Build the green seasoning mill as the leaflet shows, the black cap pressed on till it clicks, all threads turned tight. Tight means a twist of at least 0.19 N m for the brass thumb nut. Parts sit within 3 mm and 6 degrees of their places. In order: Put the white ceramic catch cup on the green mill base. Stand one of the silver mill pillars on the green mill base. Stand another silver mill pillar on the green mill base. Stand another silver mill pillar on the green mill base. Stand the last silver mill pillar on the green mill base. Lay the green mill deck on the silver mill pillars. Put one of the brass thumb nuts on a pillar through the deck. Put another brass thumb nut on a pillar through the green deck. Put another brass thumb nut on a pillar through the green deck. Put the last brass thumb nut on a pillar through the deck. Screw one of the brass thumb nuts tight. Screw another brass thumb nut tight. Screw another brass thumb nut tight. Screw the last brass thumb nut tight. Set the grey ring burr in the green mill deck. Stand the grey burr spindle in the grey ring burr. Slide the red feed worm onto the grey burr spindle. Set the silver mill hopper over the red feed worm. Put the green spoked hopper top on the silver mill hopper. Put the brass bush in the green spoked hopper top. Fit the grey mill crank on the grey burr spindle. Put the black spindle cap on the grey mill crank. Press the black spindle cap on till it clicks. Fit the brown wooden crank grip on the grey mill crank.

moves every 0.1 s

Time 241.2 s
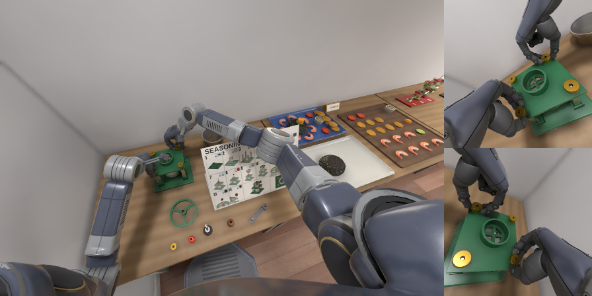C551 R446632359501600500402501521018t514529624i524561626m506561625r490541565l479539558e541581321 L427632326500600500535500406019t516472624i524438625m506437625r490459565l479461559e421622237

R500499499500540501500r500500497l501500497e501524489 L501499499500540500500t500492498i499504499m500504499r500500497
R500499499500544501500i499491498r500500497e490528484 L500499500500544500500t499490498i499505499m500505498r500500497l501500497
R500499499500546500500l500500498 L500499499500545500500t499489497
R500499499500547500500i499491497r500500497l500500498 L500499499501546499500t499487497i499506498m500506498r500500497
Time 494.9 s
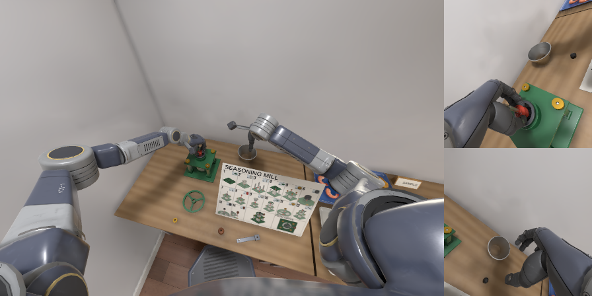C552 R534624361500600500519500598076t513501625i524596624m506588625r490542584l479538568e596592297 L469655370500600500431499427015t515469624i524440625m506439625r490457556l478458551e409572294

Rt501457482i497537485m498548483r494581535l492562539
Rt501472483i497525486r495581510l489584509
Rt502487490m499517490r502551491l493566485
Ri500505496m499506496r503520491l499527483
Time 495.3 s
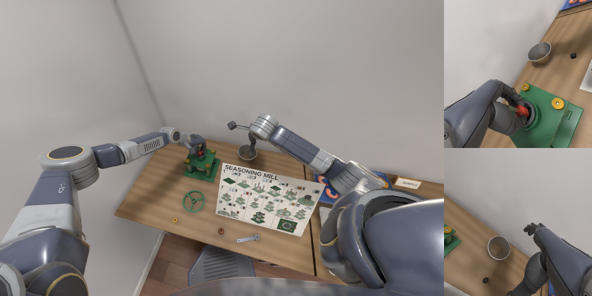C552 R534624361500600500519500598096t514465608i521629608m504629609r485627607l469620589e596592297 L469655370500600500431499427015t515469624i524440625m506439625r490457556l478458551e409572294

Rt501498498r503506496l501508491
R500502500500499500500t500499499 Lt500493498i499504499m500504498
R501506503500497500500 Lt500501500i500501500m500501500
R502514507500493500500 Lt500501500i500498500m500498500
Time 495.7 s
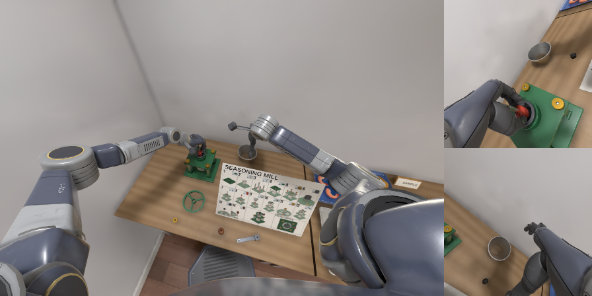C552 R534626363500600500515500599096t515463607i521629607m504630608r487631604l469625584e596592297 L469655370500600500431500427017t515471624i524439626m506439625r490457556l478458551e409572294

R503523513500488500500l500501499 Lt500502500i500497500m500497500
R504531518500484500500 L500499498t500503500i500496500m500496500
R504537521501481500500e504501494 L500497499t500507500i500490500m500491500r500501502l500501501
R505540523501479500500e503498498 L499492499t500505500i500492500m500493500r501503503l501503503
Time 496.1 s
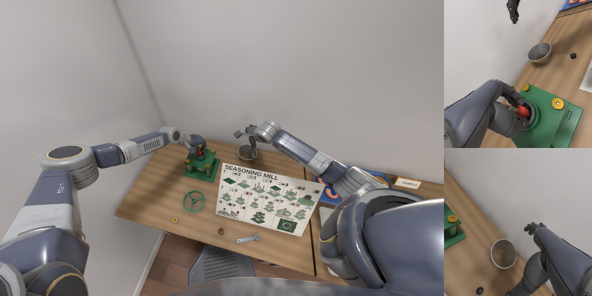C552 R535641371500600499490501599096t515463606i521629607m504630608r487631604l469625583e598593293 L469654370500600500431499427029t515476624i524432626m506432625r490458557l478459551e409571294

R505540523500479500500e499498504 L499485499r500501505l501502505e498489502
R505540523500479501500e495497509 L499477499r500501504e496483502
R505541524501479501500e490496514 L499470499r500499505e495480501
R505538523502480500500 L497468496r500501505l500499503
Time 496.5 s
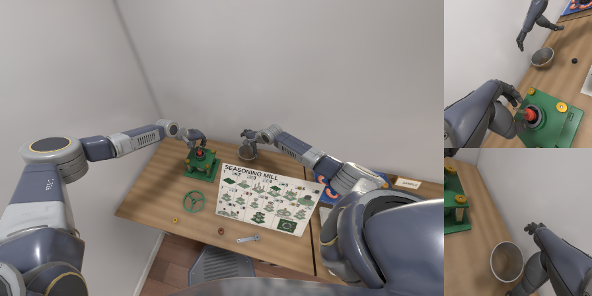C552 R537657381500600499463501593096t515463606i521629607m504630608r487631604l469625583e596592296 L469646370499600500431500427033t515477624i524429626m506429625r490459562l479461556e407564294

R504533520502482500500 L494471491
R503525515501487500500 L488478485r500501503l500500502
R501517510501491500500 L481487477l500500501
R500508505501495500500 L475496470e475490480
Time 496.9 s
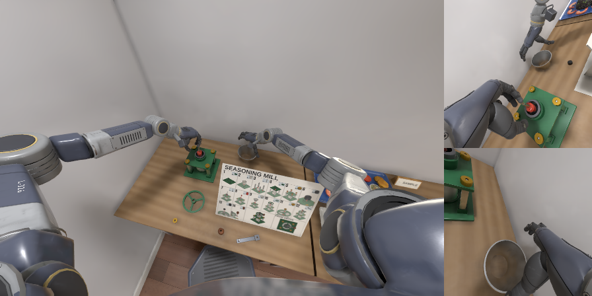C552 R539669388500600500444501583096t515463606i521629607m504630608r487631604l469625583e589593301 L464637364499600500431499427034t515478624i524429626m506429625r490460566l478460558e399557289

R500502500 L471501466l500500501e473492475
L470504463m501500500e473496472
R499499498 L470506463e473499468
L470506463l501501501e476500468
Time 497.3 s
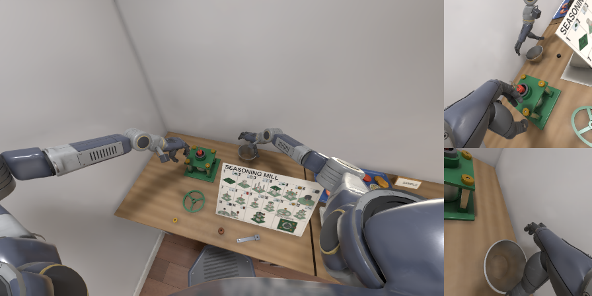C552 R539670389500600500443500582096t515463606i521629607m504630608r487631604l469625583e588594302 L450638347500600500431500427034t515478624i524429626m507429625r490460566l478460559e387553277

L470505464
L470505464
L470505463
L472505465e485503462
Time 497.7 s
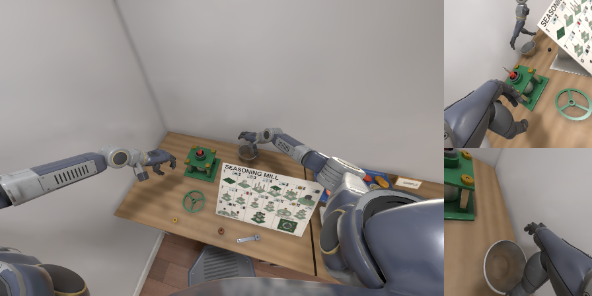C552 R539669389500600500443500582096t515463606i521629607m504630608r487631604l469625583e589593302 L439640333500600500431500427034t515478624i524429626m507429625r490460566l479461560e378553259

L475504469
L481504476
L488503484
L494501492
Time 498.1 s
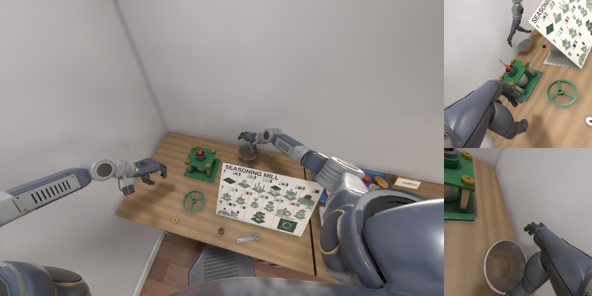C551 R539670389500600500443500582096t515463606i521629607m504630608r487631604l469625583e588594303 L430642323500600500431500427034t515478624i524429626m507429625r490460566l479461560e374556246

hold
hold
L501499499
hold
hold
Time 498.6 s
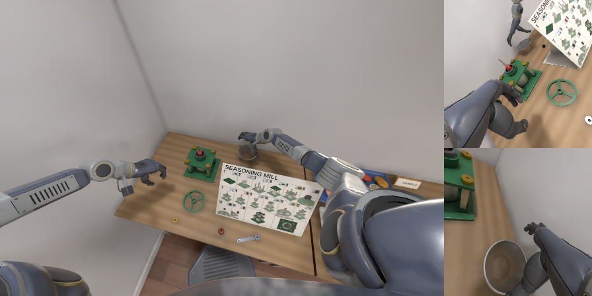C552 R539670389500600500443500582096t515463606i521629607m504630608r487631604l469625583e588594302 L430642322500600500431499427034t515478624i524429626m507429625r490460566l479461560e374556245

hold
R500499498
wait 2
R500503499
R500508499
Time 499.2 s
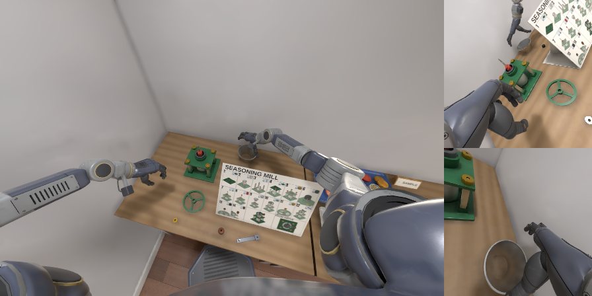C551 R539671389500600500443500582096t515463606i521629607m504630608r487631604l469625583e588594302 L430642322500600500431499427034t515478624i524429626m507429625r490460566l479461560e374556245

R500514499500500501500
R499519499
R500521499
R499519498
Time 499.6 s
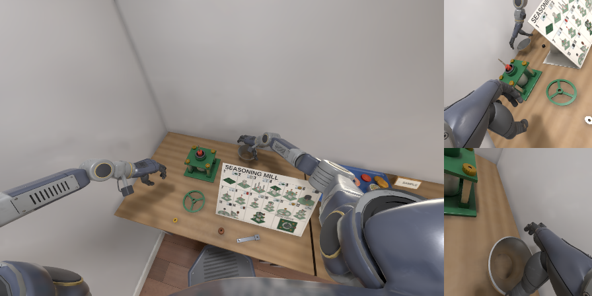C551 R539679389500600500443500582096t515463606i521629607m504630608r487631604l469625583e583598302 L430642322500600500431499427034t515478624i524429626m507429625r490460566l479461560e374556245

R500512499
R501506499
R501502498
R500500498
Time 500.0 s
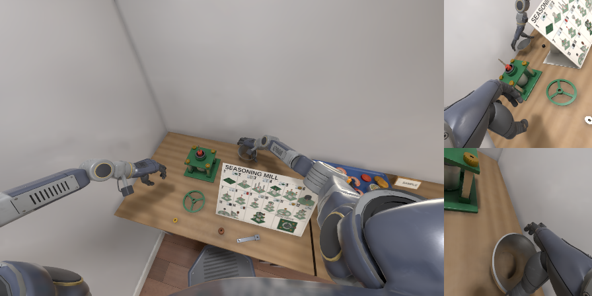C552 R539683389500600500443500582096t515463606i521629607m504630608r487631604l469625583e581599302 L430642322500600500431499427034t515478624i524429626m507429625r490460566l479461560e374556245

hold
hold
Rt500505505i500495505m500495505r500495505l501496505
hold
Rl501496505
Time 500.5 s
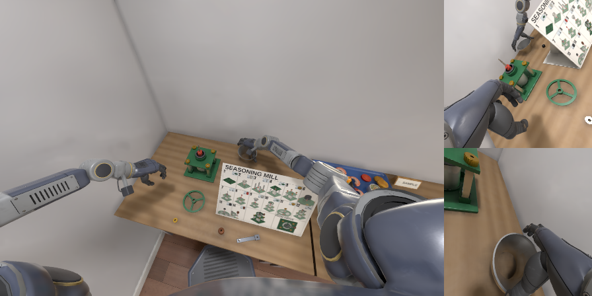C552 R539683389500600500443500582096t515467611i521625611m504626612r487627608l470622587e581599302 L430642322500600500431499427034t515478624i524429626m507429625r490460566l479461560e374556245

Rt500503502i500495504m500494504r500494504l502495505
Rt500503502i500495504m500494504r500494504l501495505
Rt500503502i500495504m500495504r500495504l501496504
Rt500503502i500495504m500496504r500496503l500497503
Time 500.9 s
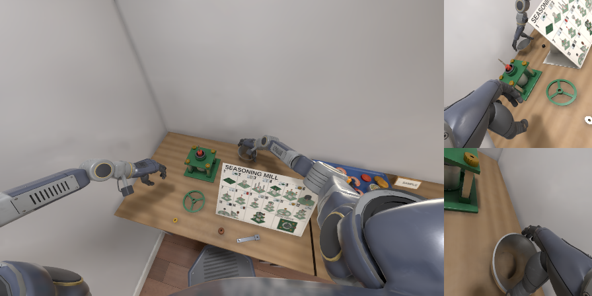C551 R539683389500600500443500582096t515470613i521621615m504621616r487621612l471617592e581599302 L430642322500600500431499427034t515478624i524429626m507429625r490460566l479461560e374556245

Rt500503502i500494504m500496504r500496503l500496504
Rt500503502i500494504m500495504r500495503l500496504
Rt500504502i500494504m500494504r500496503l500495504
Rt500504502i500495503m500493503r500496503l500495504
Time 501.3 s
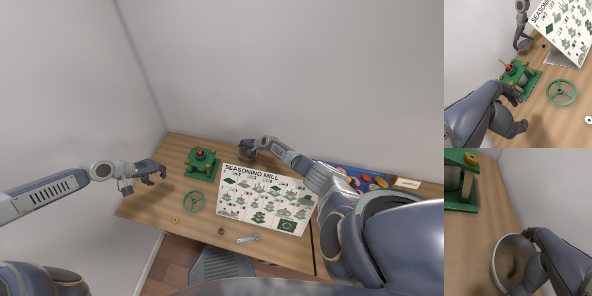C551 R539683389500600500443500582096t515475616i521614620m504614622r488615617l471611597e581599302 L430642322500600500431499427034t515478624i524429626m507429625r490460566l479461560e374556245

Rt500504502i500499500m500493503r500496503l500496503
Rt500501501m500494503r500495503l500496503
Rt500498499m500495503r500495503l501493505
R500499499t500501501i500498501m500500499r500494503l501496503
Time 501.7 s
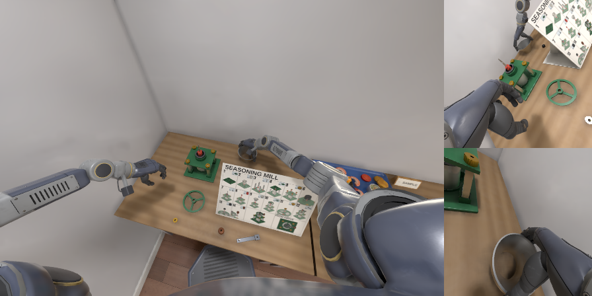C551 R539683389500600500443500582096t515476616i521614619m504609625r488610620l472605602e581599302 L430642322500600500431499427034t515478624i524429626m507429625r490460566l479461560e374556245

Rt500510504i500495502m500499499
Rt500517506i500492503m500498499
Rt500517505i499491503m500496501
R500497499t499512503i499490504m500494501r500496501
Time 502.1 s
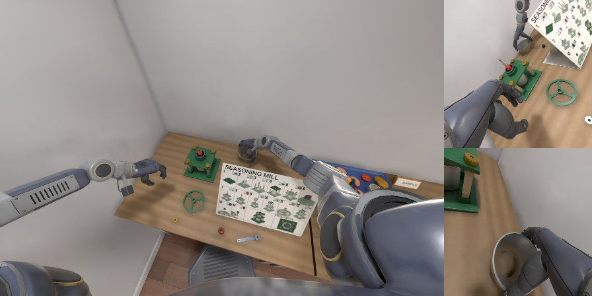C551 R539682389500600500443500582096t516483620i521615619m504611623r487609621l473603603e581599303 L430642322500600500431499427034t515478624i524429626m507429625r490460566l479461560e374556246

R500494499i499488504m500492501r500494502e504496502
R499487499t497509502e508492502
R497477498500499500500i500487505m501492502e512490501
R493466496t495509502r501494501e515487501
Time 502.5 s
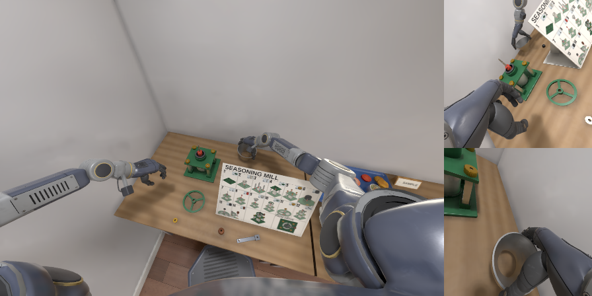C552 R538675388500600500442500582096t517483620i521614619m503611623r487608621l473603603e585596302 L430642322500600500431499427034t515478624i524429626m507429625r490460566l479461560e374555245

R489459495500498500500e516483503
R486455495e514480505
R484453494500498500500t496509501r501496501e512480506
R483452494500497500500e509480507
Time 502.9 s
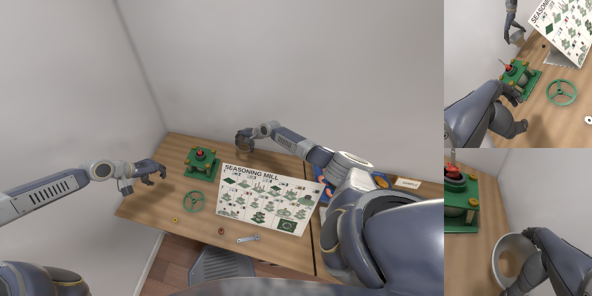C551 R531656386500600500440500580096t515483620i522614619m504611623r487608621l473603603e592588304 L429642322500600500431499427034t515478624i524429626m507429625r490460566l479461560e374555245

R482453494500497501500e506479509
R482453494500497501500e504479509
R483453494500497500500e502479510
R482454494500497500500t497507502i499487504m501492501r501495501e500478511
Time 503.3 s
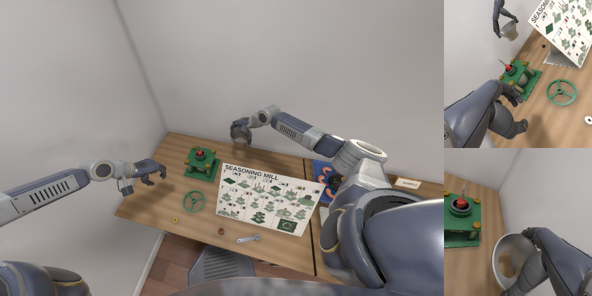C552 R523636384500600500436500577096t515483620i522614620m504610624r487608621l473603603e594579307 L430642322500600500431499427034t515478624i524429626m507429625r490460566l479461560e374556245

R481456494
R477463493500498500500
R471473491500497500500
R465483489500497500500t498509502i498490504m500494501e484490514
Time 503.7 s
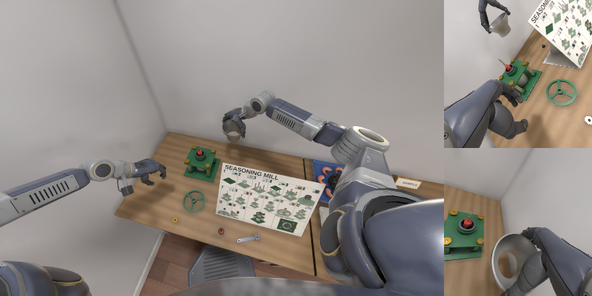C552 R512622381500600500434500575096t514481619i522612620m504609623r487607621l473603603e592572312 L430642322500600500431499427034t515478624i524429626m507429625r490460566l479461560e374556245

R459492488500497500500e479494515
R455497487500497500500e474497516
R454499487500498501500e473497515
R455499487500498501500e470497515
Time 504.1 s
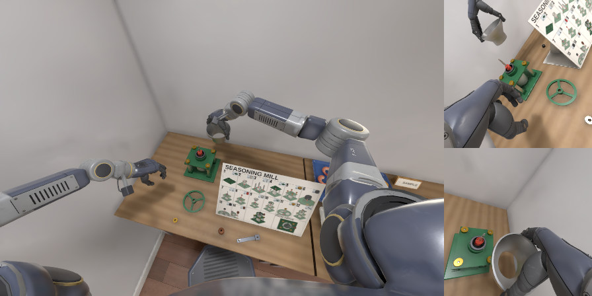C552 R492621376499600500431500572096t515482619i521614620m504610623r487607621l473603603e582569318 L430642322500600500431499427034t515478624i524429626m507429625r490460566l479461560e374556245

R455499486500497500500e467498514
R456500486500497500500e466499512
R460503488500498500500e468501509
R468509490501498500500e473503506
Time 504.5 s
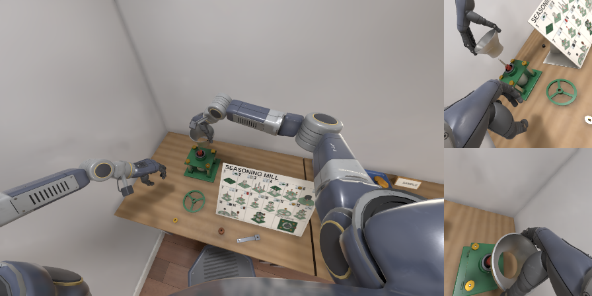C552 R474622370500600500428500570096t515482619i521614620m504610623r487607621l473603603e568568323 L430642322500600500431499427034t515478624i524429626m507429625r490460566l479461560e375555245

R478516492
R489522495
R497528497t498507502i498487504m501493501r502495502
R501530499500500501500
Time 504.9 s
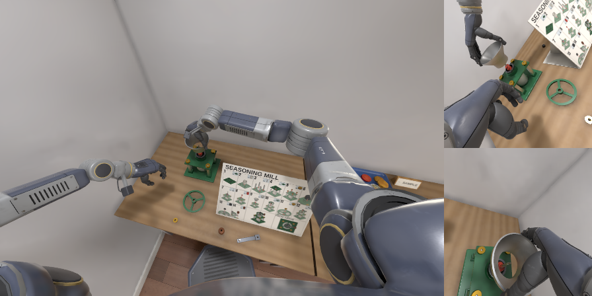C552 R469633369500600500428500569096t515481619i521613620m504609623r488607621l473603603e562573323 L430642322500600500431500427034t515478624i524429626m507429625r490460566l479461560e375555245

R501527499
R501520499e496508498
R501513499i499489503r501494502
R501506499
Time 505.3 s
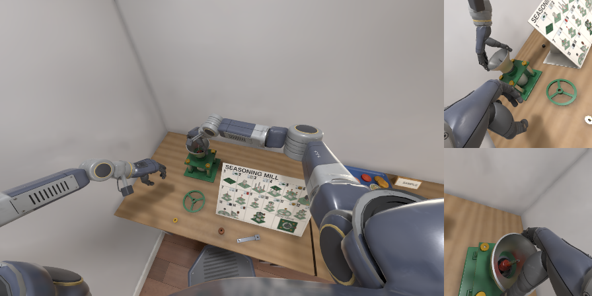C552 R469641369499600500428500569096t515481619i521612620m504609623r488607622l473603603e561578322 L430642322500600500431500427034t515478624i524429626m507429625r490460566l479461560e374555245

R502502498
R502499499
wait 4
R502498499
hold
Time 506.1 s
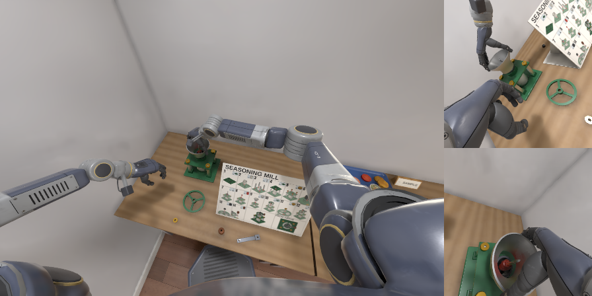C552 R469642369499600500428499569096t515481619i521612620m504609623r488607622l473603603e561578322 L430642322500600500431500427034t515478624i524429626m507429625r490460566l479461560e375555245

R502499499
hold
hold
R502499499500500499500
R503499499499500499500
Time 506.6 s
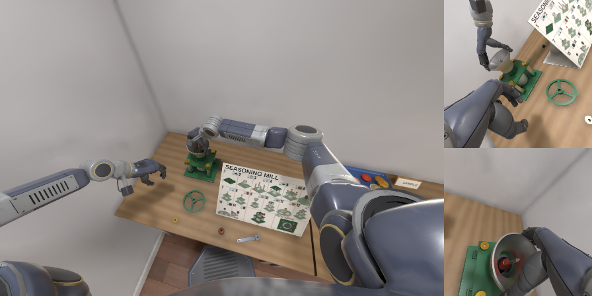C552 R469642369500600500428500569096t515481619i521612620m504609623r488607622l473603603e561578322 L430642322500600500431500427034t515478624i524429626m507429625r490460566l479461560e374555245

R502500499499500499500
R502503499
R501508498
R501513498
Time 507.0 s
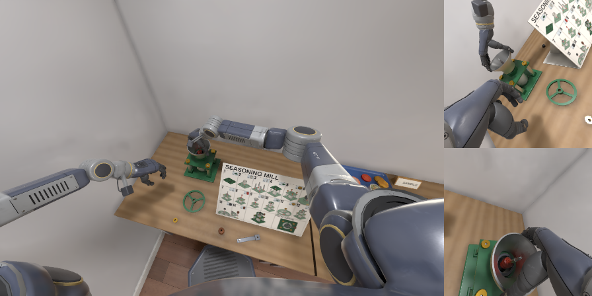C552 R470645369501600499428501569096t515481619i521612620m504609623r488607622l473603603e560579322 L430642322500600500431500427034t515478624i524429626m507429625r490460566l479461560e374555245

R501516499
R502517499
R501512498
R501507498
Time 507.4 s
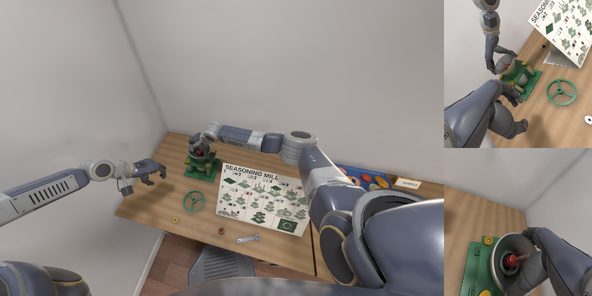C552 R470651369501600499428501569096t515481619i521612620m504609623r488607622l473603603e559583320 L430642322500600500431500427034t515478624i524429626m507429625r490460566l479461560e374555245

hold
hold
hold
R501499499t499504501i499495502m500497501r500497501l500501500 L504503499t500495500i500506500m500505500
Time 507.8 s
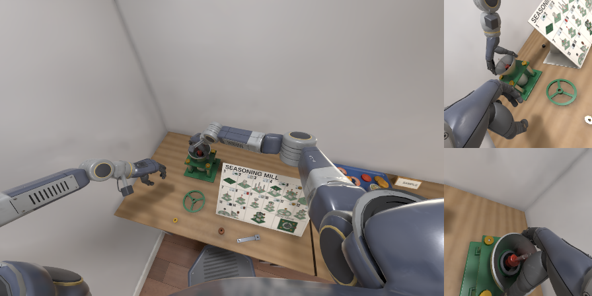C552 R470652369501600499428501569096t515481619i521612620m504609623r488607622l473603603e559583320 L430642322500600500431500427033t515477624i524429626m507429625r490460566l479461560e374555245

Rt500499500i500500501m500500501r500500501 L507509499
Rt500498499i500502499m500502499r500502499 L513517498e504505516
R502498499t500497498i500502498m500502498r500503498l500502499 L519525498500499500500t500497499i500502499r500500499l500500499
R502497499t500497498i500503497m500504497r500504497l500503498 L523531499t501492499i499504499m499504499r500500498l500500498
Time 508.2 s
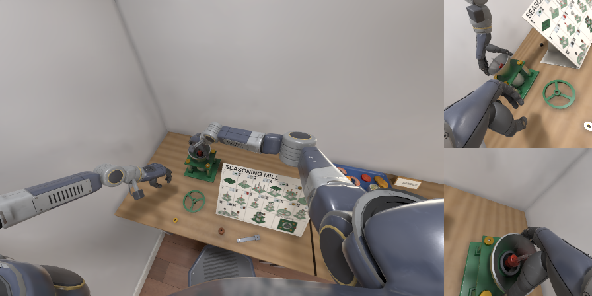C551 R470652369501600499428501569096t515478618i521614618m504612622r487609621l472605602e559583320 L436652322500600499432499427022t515472624i524435625m507434625r490460566l479461559e376558251

R502494499t500494495i500509493m500511492r500512492l500510492 L526535499t500499500i500501500m500501500r500500499l500500499e510525522
R502486499t497488491i500514490m500516487r500518487l498518484 L527536498t501496499i500503500m500503499r500500499e511538513
R501478498t499488490i500512491m500513490e503488505 L527537497t500503501i501498501m500499501r500500501l500500501
R503472498t500492492m500510492e505485506 L526536498i500498500m500499500
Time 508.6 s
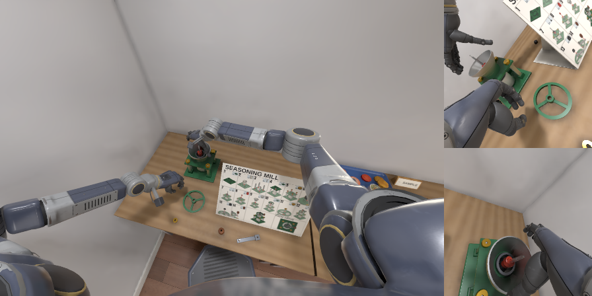C552 R470645369501600499428501569096t514465609i521628608m504627610r487627609l471621588e560580321 L447668321500600499432499427018t515469624i524437625m506436625r490460565l479461559e380572258

R506469497t501497496r500506495l499505495e509485504 L525536498
R516474496l499503496 L523532498m500499500
R527483495 L521527498501500500500
R539493495 L515519499
